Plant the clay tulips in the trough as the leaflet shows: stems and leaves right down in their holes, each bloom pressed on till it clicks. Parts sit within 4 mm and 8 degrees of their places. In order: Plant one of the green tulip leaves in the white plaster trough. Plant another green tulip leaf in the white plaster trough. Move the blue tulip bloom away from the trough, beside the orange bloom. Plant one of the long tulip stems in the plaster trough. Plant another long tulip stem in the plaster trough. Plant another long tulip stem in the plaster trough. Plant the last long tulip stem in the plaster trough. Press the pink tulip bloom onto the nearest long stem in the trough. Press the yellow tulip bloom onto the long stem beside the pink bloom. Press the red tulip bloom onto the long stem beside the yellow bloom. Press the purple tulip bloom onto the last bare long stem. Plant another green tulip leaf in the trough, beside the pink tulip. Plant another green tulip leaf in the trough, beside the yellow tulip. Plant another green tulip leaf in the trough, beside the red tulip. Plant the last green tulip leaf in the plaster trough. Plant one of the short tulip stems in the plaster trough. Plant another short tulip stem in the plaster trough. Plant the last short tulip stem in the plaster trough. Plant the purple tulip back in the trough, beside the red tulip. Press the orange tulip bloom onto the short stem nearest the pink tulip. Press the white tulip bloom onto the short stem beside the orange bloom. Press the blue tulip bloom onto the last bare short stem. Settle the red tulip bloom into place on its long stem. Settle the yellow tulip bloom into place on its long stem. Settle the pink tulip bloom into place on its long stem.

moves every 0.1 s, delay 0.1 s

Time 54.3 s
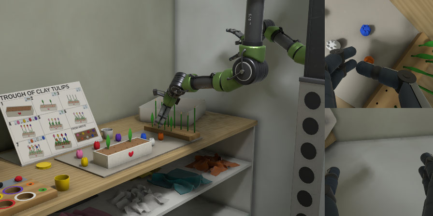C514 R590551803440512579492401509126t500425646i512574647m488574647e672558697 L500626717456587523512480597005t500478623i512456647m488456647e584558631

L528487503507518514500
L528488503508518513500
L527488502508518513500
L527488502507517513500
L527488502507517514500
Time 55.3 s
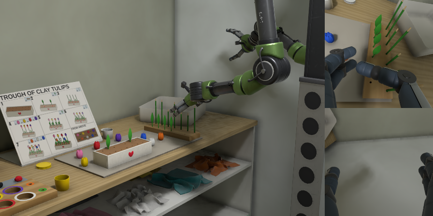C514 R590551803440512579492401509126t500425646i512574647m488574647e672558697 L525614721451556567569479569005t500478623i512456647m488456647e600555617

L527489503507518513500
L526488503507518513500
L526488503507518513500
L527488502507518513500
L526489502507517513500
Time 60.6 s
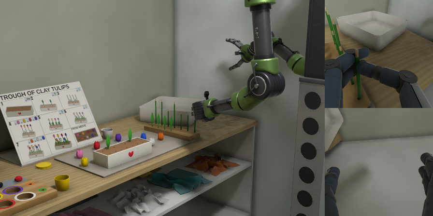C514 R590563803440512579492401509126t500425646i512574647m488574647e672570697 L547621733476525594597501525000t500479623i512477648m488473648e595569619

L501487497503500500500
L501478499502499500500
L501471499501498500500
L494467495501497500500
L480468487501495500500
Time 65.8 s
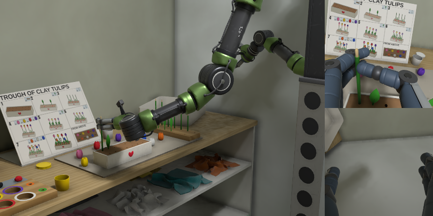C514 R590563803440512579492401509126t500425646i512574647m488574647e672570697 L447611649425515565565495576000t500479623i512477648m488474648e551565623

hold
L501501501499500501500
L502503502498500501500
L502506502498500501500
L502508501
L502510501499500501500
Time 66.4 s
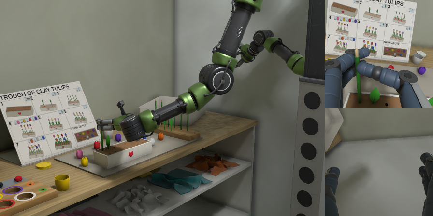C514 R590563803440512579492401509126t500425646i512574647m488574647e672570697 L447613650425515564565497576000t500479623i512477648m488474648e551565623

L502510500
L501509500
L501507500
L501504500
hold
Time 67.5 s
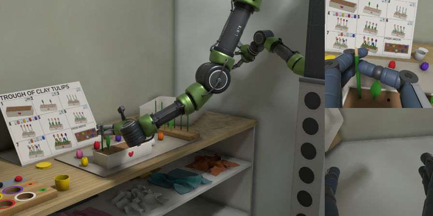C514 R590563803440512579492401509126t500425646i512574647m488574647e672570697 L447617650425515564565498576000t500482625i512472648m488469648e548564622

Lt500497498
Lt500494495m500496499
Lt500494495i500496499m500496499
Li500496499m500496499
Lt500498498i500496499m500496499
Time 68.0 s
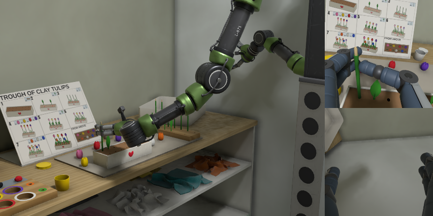C514 R590563803440512579492401509126t500425646i512574647m488574647e672570697 L447617650425515564565498576000t500480624i512464648m488461648e548564622

Li500495499m500495499
Li500495499
Li500495499
hold
hold
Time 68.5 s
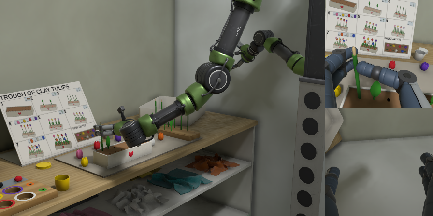C514 R590563803440512579492401509126t500425646i512574647m488574647e672570697 L447617650425515564565498576005t500479623i512457647m488456647e548564622

L504498500
L507497498
L512495490
L518493483
L528493488500502500500
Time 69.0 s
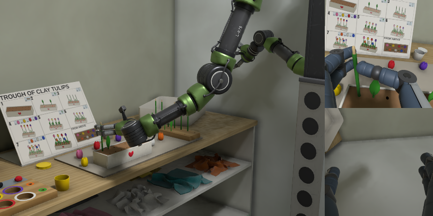C514 R590563803440512579492401509126t500425646i512574647m488574647e672570697 L449617649425515564565498576006t500479623i512456646m488456647e550564622

L538495501499505500500
L547498516499507500500
L553499526498508500500
L555500535499508499500
L553500540499509500500
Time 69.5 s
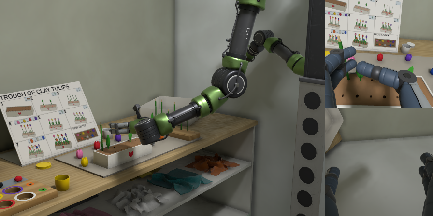C514 R590563803440512579492401509126t500425646i512574647m488574647e672570697 L467615652430517570570499571006t500479623i512456646m488456647e570570628

L548500545499509500500
L544500548498510500500
L541500551498510499500
L539500552499510499500
L538500552499510500500
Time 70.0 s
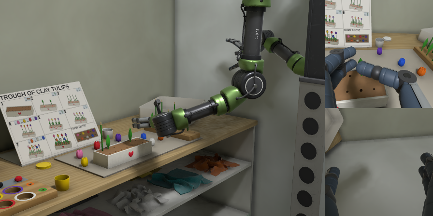C514 R590563803440512579492401509126t500425646i512574647m488574647e672570697 L487616673441520578580500561006t500479623i512456646m488456647e586571633

L538500553499510500500
L538501553499509500500
L538501553498509500500
L538501553498510499500
L537500553498510499500
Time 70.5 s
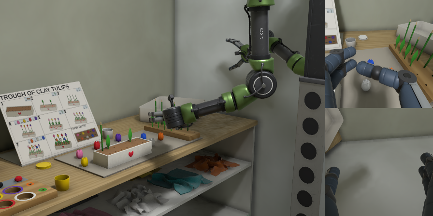C514 R590563803440512579492401509126t500425646i512574647m488574647e672570697 L504616697452523585587501549006t500479623i512456646m488456647e595570631

L534500555499510500500
L531500557499510500500
L526500559499510499500
L522501561499509499500
L517501561498509499500
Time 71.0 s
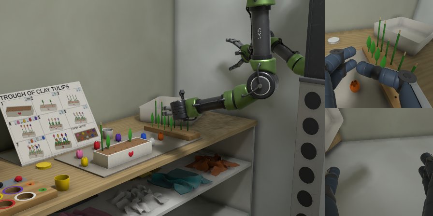C514 R590563803440512579492401509126t500425646i512574647m488574647e672570697 L518617721465525590593501536006t500479623i512456646m488456647e591570628

L513500559498508500500
L509499550499507500500
L506499537499506500500
L504500521
L502499509
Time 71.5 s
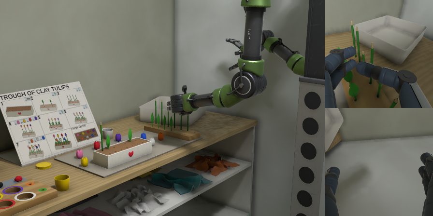C514 R590563803440512579492401509126t500425646i512574647m488574647e672570697 L523617743474527593596501526006t500479623i512456646m488456647e581571634

hold
L500499500
hold
hold
L501503506
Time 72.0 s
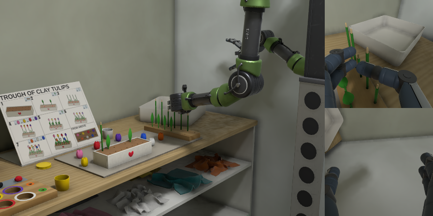C514 R591563803440512579492401509126t500425646i512574647m488574647e672570697 L523617745475528593597501525006t500479623i512456646m488456647e580571635

L503506512501500500500
L504509516
L504509516
L503508515
L503507513
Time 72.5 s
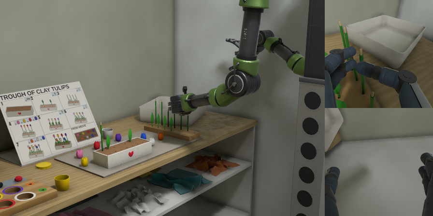C514 R590563803440512579492401509126t500425646i512574647m488574647e672570697 L524620751475527593597501525006t500479623i512456646m488456647e576570639

L501504508
L499502503
hold
hold
hold
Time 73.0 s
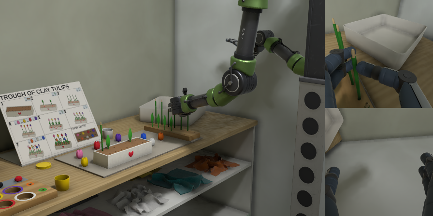C514 R590563803440512579492401509126t500425646i512574647m488574647e672570697 L524622753475527593597501525006t500479623i512456646m488456647e575570640

hold
hold
Li500507500m500508500
Li500505501m500506501
Li500505501m500506501
Li500504501m500505501
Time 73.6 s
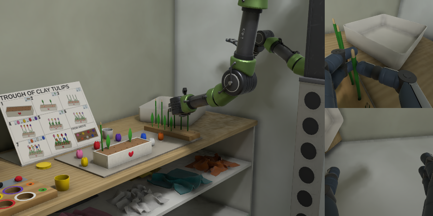C514 R590563803440512579492401509126t500425646i512574647m488574647e672570697 L524622753475527593597501525001t500479623i512460647m488461647e575570640

Li500505501m500506500
Li500505501m500506500
Li500506500m500506500
Li500506500m500506500
Li500506500m500506500
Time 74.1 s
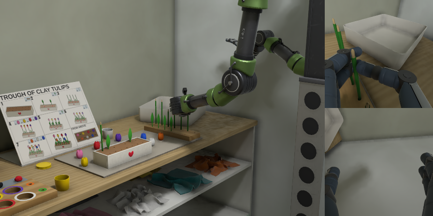C514 R590563803440512579492401509126t500425646i512574647m488574647e672570697 L524622753475527593597501525000t500479623i512466648m488467648e575570640

Li500506500m500506500
Li500506500m500506500
L501499499i500506500m500506500
Lt500499499i500506499
Lt500498499i500506500
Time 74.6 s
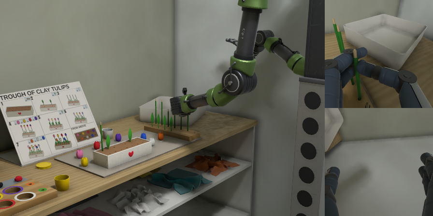C514 R590563803440512579492401509126t500425646i512574647m488574647e672570697 L524622753475527593597501525000t500479623i512474648m488473648e575570640

L501498498501500500500t500497498i500506499
L501496496503500501500
L501492496504500501500
L501486497
L500477498502499500500
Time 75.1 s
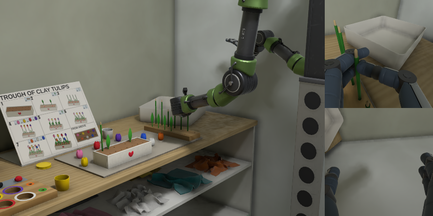C514 R590563803440512579492401509126t500425646i512574647m488574647e672570697 L524620753475524594597501525000t500479624i512476648m488473648e576570639

L500468499501498500500
L499457498501496500500
L498446495501494500500
L493443486502493500500
L484448474502492500500
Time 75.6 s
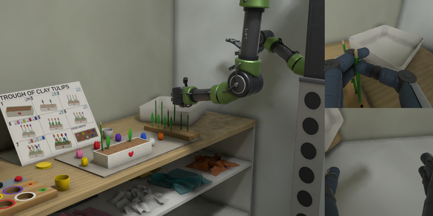C514 R590563803440512579492401509126t500425646i512574647m488574647e672570697 L523603752470523593595500530000t500479624i512476648m488473648e582571633

L474462462502491500500
L467478453502491500500
L463489448502491500500
L461495446502492501500
L460497446502492501500
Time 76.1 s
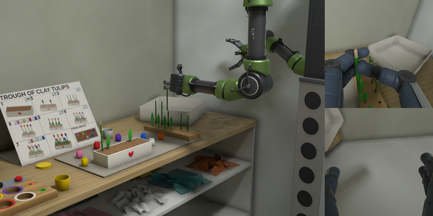C514 R591563803440512579492401509126t500425646i512574647m488574647e672570697 L512591736460521589591499541000t500479624i512476648m488473648e588571629

L461497445501492501500
L461497445501491500500
L461497445501491500500
L460497445502491500500
L460497445502492500500
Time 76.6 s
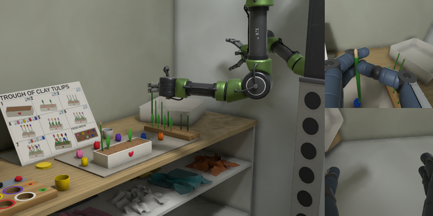C514 R590563803440512579492401509126t500425646i512574647m488574647e672570697 L493589710449519584585499553000t500479624i512476648m488473648e589571631

L460497445501492500500
L460497445501492500500
L460497444501491501500
L460497444501491501500
L460497445501491500500
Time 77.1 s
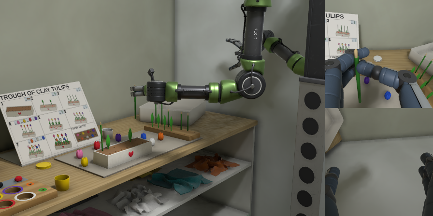C514 R590563803440512579492401509126t500425646i512574647m488574647e672570697 L477588688440517578579498561000t500479624i512476648m488473648e582571632

L460498445501490500500
L464509450501490500500
L471526459501491500500
L480539472501493500500
L489542483501494500500
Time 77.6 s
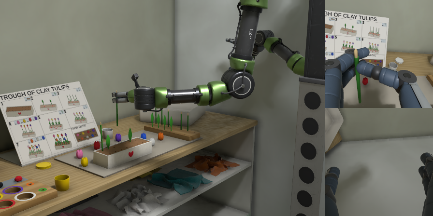C514 R590563803440512579492401509126t500425646i512574647m488574647e672570697 L459593664429516569569496572000t500479624i512476648m488473648e568570630

L495538491
L499532496
L501523499
hold
L502505500
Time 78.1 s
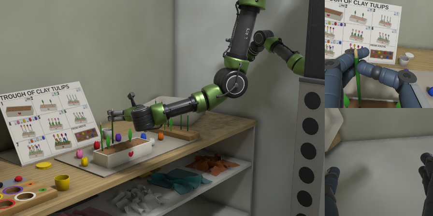C514 R590563803440512579492401509126t500425646i512574647m488574647e672570697 L456607661427515566566496575000t500479624i512476648m488473648e564569628

hold
hold
L501499500500499500500
hold
hold
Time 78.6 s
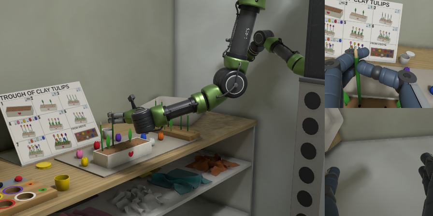C514 R590563803440512579492401509126t500425646i512574647m488574647e672570697 L456608661426515566566496575000t500479624i512476648m488473648e565569628

L503500498
L504501496
L504502496
L503502498
L502504500
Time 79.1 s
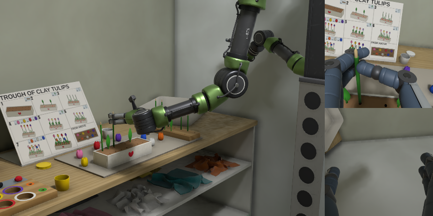C514 R590563803440512579492401509126t500425646i512574647m488574647e672570697 L457609660426515565566496575000t500479624i512476648m488473648e565569628

L501504500
L501503500
hold
Lt500499499
Lt500499498
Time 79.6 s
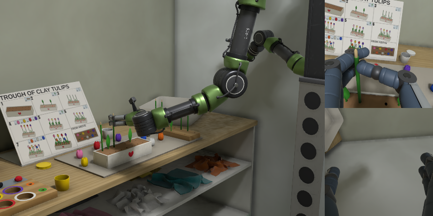C514 R590563803440512579492401509126t500425646i512574647m488574647e672570697 L457611660426515565566496575000t500479624i512476648m488473648e564569628

hold
Lt500498497
L501500500t500497496
L501502501499500500500t500496496
L501505501498500500500
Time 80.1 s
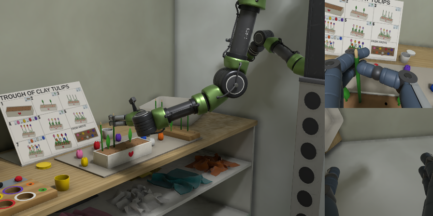C514 R590563803440512579492401509126t500425646i512574647m488574647e672570697 L457611660426515565566496575000t500479622i512477648m488474648e564569628

L501507501
L501509501
L500510501499500500500
L501510500
L501508499
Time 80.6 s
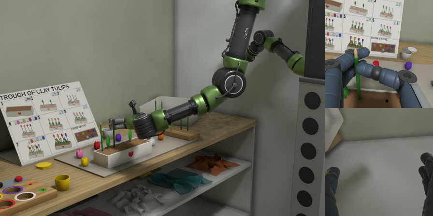C514 R590563803440512579492401509126t500425646i512574647m488574647e672570697 L457615661426517565566497575000t500478622i512476648m488474648e563569628

L501506499
hold
hold
hold
Lt500503503i500494500m500494500
Lt500505505i500492501m500492501
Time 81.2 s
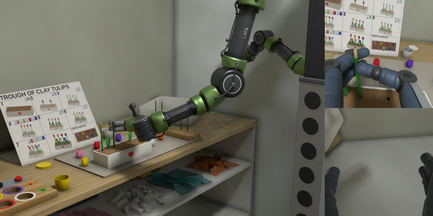C514 R590563803440512579492401509126t500425646i512574647m488574647e672570697 L457617661426517565566498575000t500479622i512475648m488473648e562568628

Lt500506507i500492501m500492501
Lt500505506i500492501m500491501
Lt500499500i500494500m500495500
Lt500496496i500495499m500497499
Lt500495495i500496499m500497499
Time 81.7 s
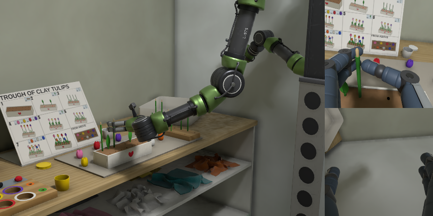C514 R590563803440512579492401509126t500425646i512574647m488574647e672570697 L457617661426517565566498575001t500482627i512465648m488463649e562568628

Lt500496496i500496499m500497498
Li500495499
Li500495499m500497499
Li500495499m500495499
Lt500499499i500496499
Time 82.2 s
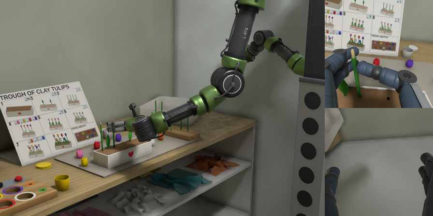C514 R590563803440512579492401509126t500425646i512574647m488574647e672570697 L457617661426517565566498575003t500479623i512459647m488459647e562568628

hold
Lt500498498
L503498500i500499500
L505497499
L509495494
L513493484t500501500
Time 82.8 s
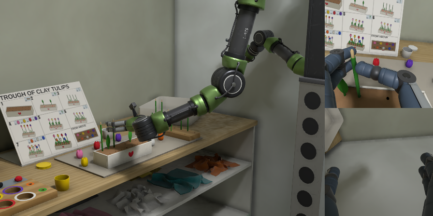C514 R590563803440512579492401509126t500425646i512574647m488574647e672570697 L458617661426517565566498575004t500477622i512456646m488456647e563569628

L522492481500502500500t500501501
L535494487500506500500
L547495498500509501500
L556496509500511501500
L557496520500513501500
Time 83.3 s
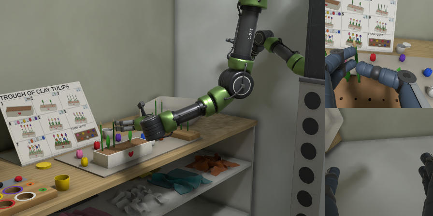C514 R590563803440512579492401509126t500425646i512574647m488574647e672570697 L471614656431517570571498571005t500478623i512456646m488456647e574570630

L553497533500514501500
L542497545500515501500
L530497554500516501500
L521497560500516501500
L516497563500515502500
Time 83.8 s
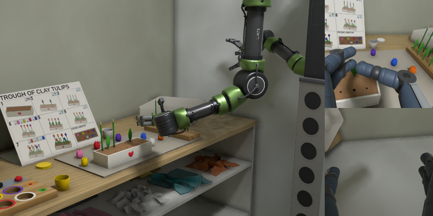C514 R591563803440512579492401509126t500425646i512574647m488574647e672570697 L490613671445517582583499556005t500478623i512456646m488456647e584571633

L514497564500514502500
L514496565500514501500
L514496565499514501500
L514496565499514501500
L513497565500514501500
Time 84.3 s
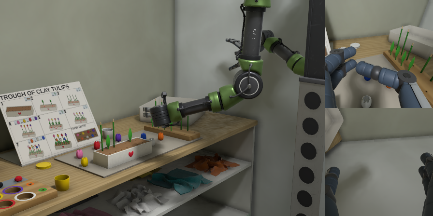C514 R590563803440512579492401509126t500425646i512574647m488574647e672570697 L497612703465517592594501535005t500478623i512456646m488456647e579571633

L513497566500514501500
L512496566500514501500
L513496566499514501500
L513496565499514501500
L513497564499513501500
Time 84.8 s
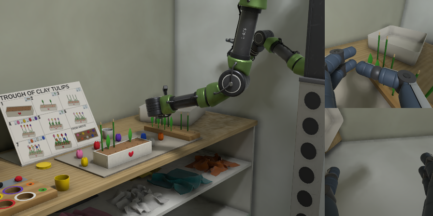C514 R590563803440512579492401509126t500425646i512574647m488574647e672570697 L503611731485517597599503515005t500478623i512456646m488456647e565569641

L511497557499512501500
L509497546500510501500
L506497530
L504498515500503500500
hold
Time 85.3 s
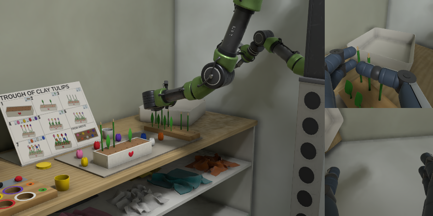C514 R590563803440512579492401509126t500425646i512574647m488574647e672570697 L507610752499517598600504500005t500478623i512456646m488456647e555565652

hold
hold
hold
hold
hold
L500499499
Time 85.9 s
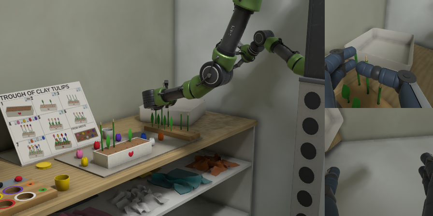C514 R590563803440512579492401509126t500425646i512574647m488574647e672570697 L508610753500518598600504500005t500478623i512456646m488456647e555564652

hold
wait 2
R501500499 L500500499
R501505499e499505501 L500505499e499504501
R501512499e499513501 L501512499e499512501
R501519499e499520501 L501518500e500520500
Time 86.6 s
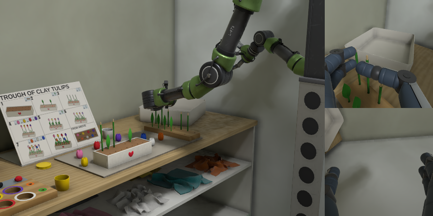C514 R590564803440512579492401509126t500425646i512574647m488574647e672570697 L507611753500518598600504500005t500478623i512456646m488456647e554565652

R501520500e499522501 L501519500e500521500
R501514500e499516501 L501514500e500516500
L501507499
hold
hold
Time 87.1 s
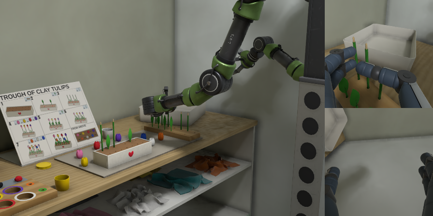C514 R590571803440512579492401509126t500425646i512574647m488574647e672578697 L507618753500518598600504500005t500478623i512456646m488456647e555572652

L502501507496500499500
L503503516493500497500
L504504522492500496500
L506506522493500496500
L507507520
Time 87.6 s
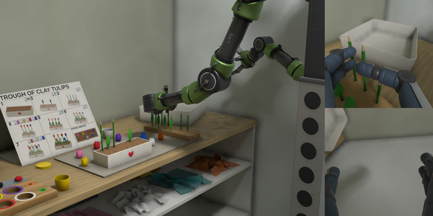C514 R590571803440512579492401509126t500425646i512574647m488574647e672578697 L509619759500525597600500500005t500478623i512456646m488456647e553570656

L507507516
L505505510499500500500
L501502504
hold
hold
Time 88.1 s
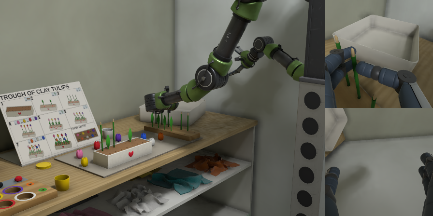C514 R591571803440512579492401509126t500425646i512574647m488574647e672578697 L510622764501527596600499500005t500478623i512456646m488456647e551569659

hold
Li500507500m500508500
Li500505501m500506500
Li500505501m500506501
Li500504501m500505501
Li500505501m500505501
